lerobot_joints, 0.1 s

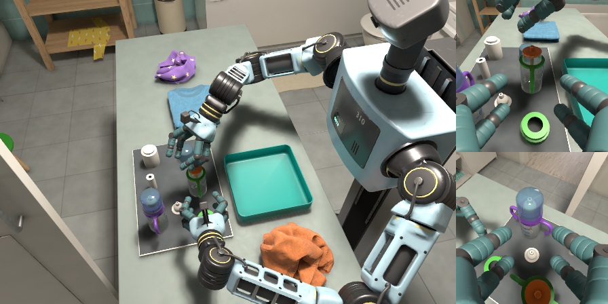R joints 53 38 -47 119 -135 77 -59, 547 -65 214, 65 38 -66, 51 -86 0, 41, tips 19 -28 131, 19 29 131, -19 29 131, -19 -29 131. L joints 44 38 -44 87 -64 65 -158, 513 44 152, -1 -93 -36, -100 1 0, 54, tips 19 37 131, 19 -33 131, -19 -33 131, -19 33 131. Torso joints 680. Base. Camera 542 536 937, -13 -63 -76, -98 22 -2
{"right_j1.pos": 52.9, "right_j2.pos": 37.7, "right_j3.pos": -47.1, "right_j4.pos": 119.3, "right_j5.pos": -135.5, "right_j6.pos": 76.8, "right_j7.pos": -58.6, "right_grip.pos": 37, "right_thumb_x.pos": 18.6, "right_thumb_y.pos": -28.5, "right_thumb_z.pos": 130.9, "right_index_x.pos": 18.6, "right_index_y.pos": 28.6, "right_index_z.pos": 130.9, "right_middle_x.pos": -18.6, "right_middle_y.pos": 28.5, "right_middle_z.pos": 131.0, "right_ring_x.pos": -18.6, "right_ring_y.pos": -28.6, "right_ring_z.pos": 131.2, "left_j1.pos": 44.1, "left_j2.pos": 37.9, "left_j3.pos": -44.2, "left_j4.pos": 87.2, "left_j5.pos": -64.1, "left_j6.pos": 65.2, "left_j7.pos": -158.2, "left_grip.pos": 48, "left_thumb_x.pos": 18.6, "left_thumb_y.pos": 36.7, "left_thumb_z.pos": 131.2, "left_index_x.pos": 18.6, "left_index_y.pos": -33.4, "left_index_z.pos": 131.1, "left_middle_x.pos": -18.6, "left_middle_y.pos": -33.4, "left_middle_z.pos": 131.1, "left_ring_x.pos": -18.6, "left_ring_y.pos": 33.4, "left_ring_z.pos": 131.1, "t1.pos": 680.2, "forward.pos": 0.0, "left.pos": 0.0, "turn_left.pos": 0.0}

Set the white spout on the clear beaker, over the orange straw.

{"right_j1.pos": 52.9, "right_j2.pos": 37.7, "right_j3.pos": -47.1, "right_j4.pos": 119.3, "right_j5.pos": -135.4, "right_j6.pos": 76.7, "right_j7.pos": -58.6, "right_grip.pos": 37, "right_thumb_x.pos": 18.6, "right_thumb_y.pos": -28.5, "right_thumb_z.pos": 131.1, "right_index_x.pos": 18.6, "right_index_y.pos": 29.0, "right_index_z.pos": 131.0, "right_middle_x.pos": -18.6, "right_middle_y.pos": 28.9, "right_middle_z.pos": 131.0, "right_ring_x.pos": -18.6, "right_ring_y.pos": -28.9, "right_ring_z.pos": 131.3, "left_j1.pos": 43.1, "left_j2.pos": 30.7, "left_j3.pos": -46.0, "left_j4.pos": 84.5, "left_j5.pos": -65.5, "left_j6.pos": 60.5, "left_j7.pos": -159.6, "left_grip.pos": 60, "left_thumb_x.pos": 18.6, "left_thumb_y.pos": 42.1, "left_thumb_z.pos": 131.4, "left_index_x.pos": 18.6, "left_index_y.pos": -42.4, "left_index_z.pos": 131.3, "left_middle_x.pos": -18.6, "left_middle_y.pos": -42.4, "left_middle_z.pos": 131.3, "left_ring_x.pos": -18.6, "left_ring_y.pos": 42.3, "left_ring_z.pos": 131.3, "t1.pos": 680.2, "forward.pos": -0.1, "left.pos": 0.1, "turn_left.pos": 0.0}
